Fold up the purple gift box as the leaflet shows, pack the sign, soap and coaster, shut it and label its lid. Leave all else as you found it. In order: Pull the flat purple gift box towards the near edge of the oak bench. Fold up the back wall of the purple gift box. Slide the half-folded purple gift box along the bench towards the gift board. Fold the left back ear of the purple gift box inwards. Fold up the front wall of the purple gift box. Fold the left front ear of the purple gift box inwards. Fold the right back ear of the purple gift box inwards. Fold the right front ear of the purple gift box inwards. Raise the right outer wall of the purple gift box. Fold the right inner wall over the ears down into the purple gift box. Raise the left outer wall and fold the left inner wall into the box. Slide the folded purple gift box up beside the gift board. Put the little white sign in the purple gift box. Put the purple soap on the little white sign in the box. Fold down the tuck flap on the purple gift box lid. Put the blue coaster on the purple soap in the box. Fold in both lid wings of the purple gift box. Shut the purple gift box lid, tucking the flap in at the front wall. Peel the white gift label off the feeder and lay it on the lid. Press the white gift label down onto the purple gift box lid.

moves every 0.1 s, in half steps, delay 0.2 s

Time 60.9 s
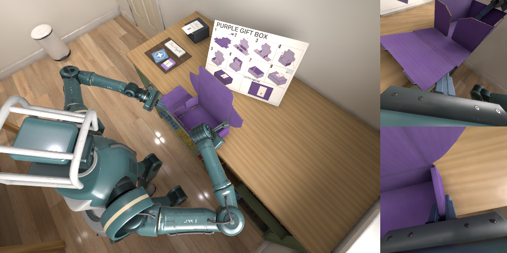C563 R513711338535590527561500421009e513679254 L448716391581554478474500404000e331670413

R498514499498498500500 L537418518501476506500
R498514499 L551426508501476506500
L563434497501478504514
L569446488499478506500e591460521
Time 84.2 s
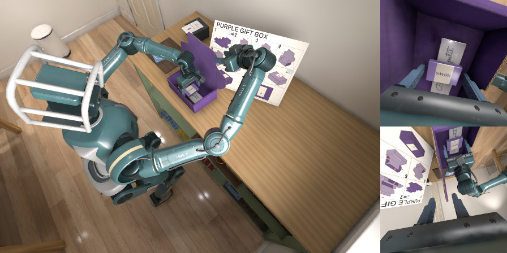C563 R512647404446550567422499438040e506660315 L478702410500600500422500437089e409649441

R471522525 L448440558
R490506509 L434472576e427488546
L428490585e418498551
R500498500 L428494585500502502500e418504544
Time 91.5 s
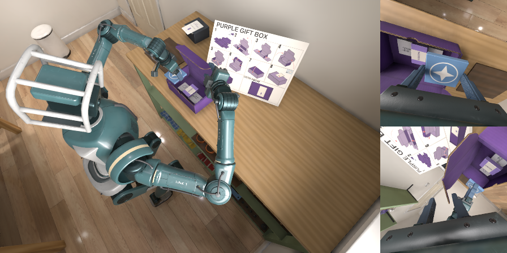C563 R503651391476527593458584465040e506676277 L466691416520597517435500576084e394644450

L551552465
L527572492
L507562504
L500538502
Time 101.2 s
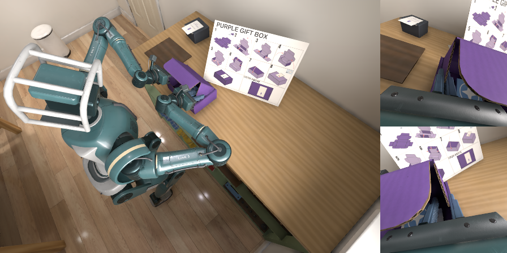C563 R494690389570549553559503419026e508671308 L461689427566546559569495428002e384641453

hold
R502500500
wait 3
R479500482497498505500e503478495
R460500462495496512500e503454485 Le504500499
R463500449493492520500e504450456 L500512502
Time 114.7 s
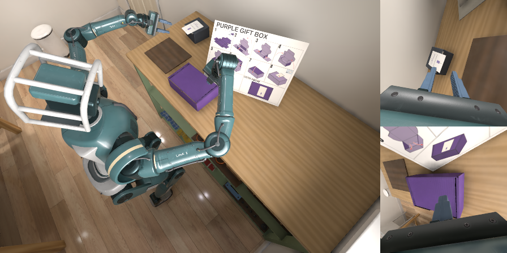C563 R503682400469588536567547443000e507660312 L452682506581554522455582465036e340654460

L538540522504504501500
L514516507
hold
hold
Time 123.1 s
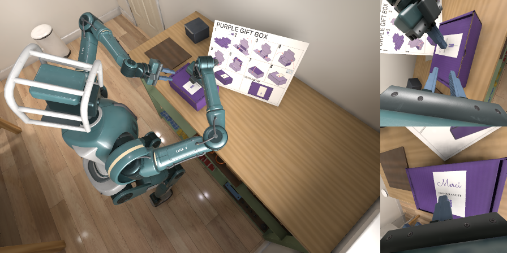C563 R484695410469588536567547443000e506664319 L455681420570567526448572454041e361636456

R490470492 L451480588484500518500
R471472474 L451480586486500520500
R456492461 L455480579486500518500
R466516469 L472488548490500511500
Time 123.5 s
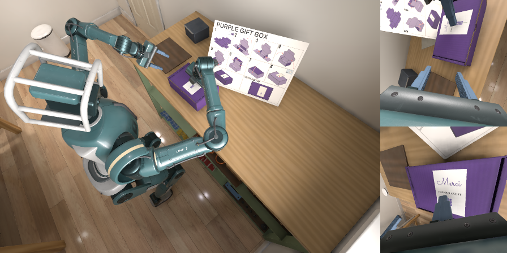C563 R481690408469588536568547443000e506662317 L444676439560578517439558447060e343643457

R484530485 L490496519497500505500
R497526497
R500512500
hold
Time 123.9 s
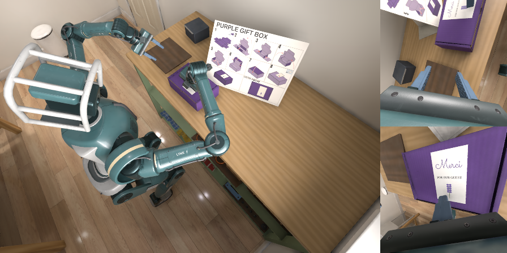C563 R476694404469588536567547443000e507665314 L441675445556582513436553444060e339645457

R500502500
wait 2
R508468492500500500540
R518438481500500500540
R536434461500500500540
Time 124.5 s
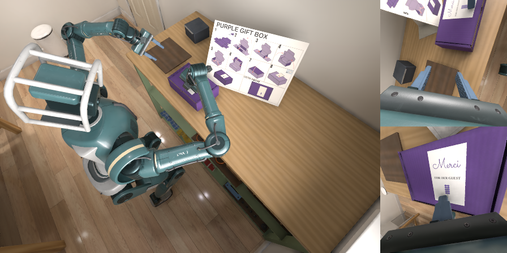C563 R477693403469588536567547443001e507664313 L441675445556582514436553444060e340645457

R551454445500500500540
R557464437500500500540
R556466435498500500532
R556464435
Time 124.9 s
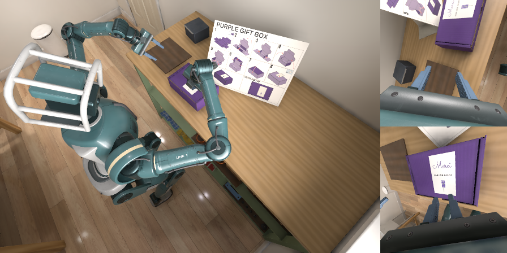C563 R486682393469588536567547443037e508660304 L441675445556582514436553444060e340645457

R556464435
R559464437
R553468440
R534480461
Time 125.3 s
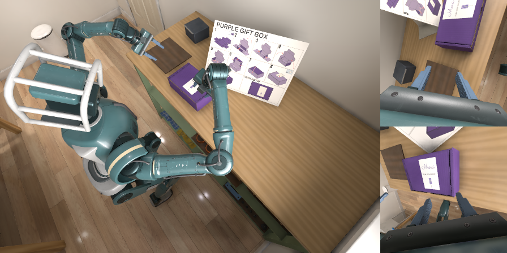C563 R496675381469588536567547443060e508659293 L441675445556582514436553444060e340645457

hold
hold
hold
L500500500
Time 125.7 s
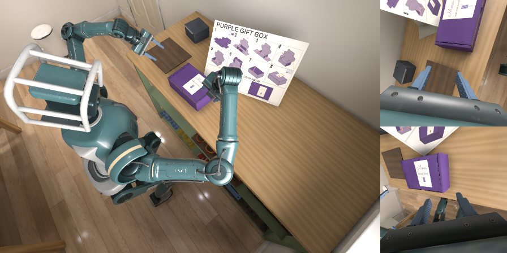C563 R502671374469588536567547443060e508658290 L441675445556582514436553444060e340645457

hold
hold
hold
hold
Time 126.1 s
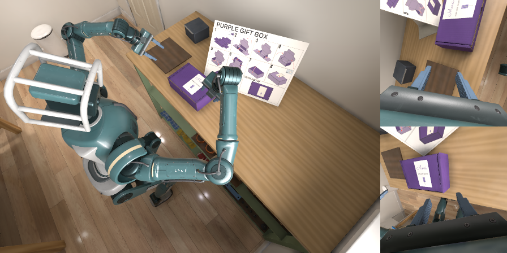C563 R502671374469588536567547443060e508658290 L441675445556582514436553444060e340645457

hold
hold
hold
hold
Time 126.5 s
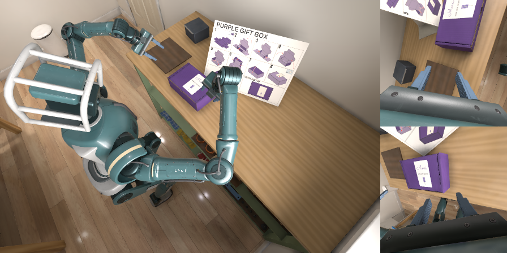C563 R502671374469588536567547443060e508658290 L441675445556582514436553444060e340645457

done
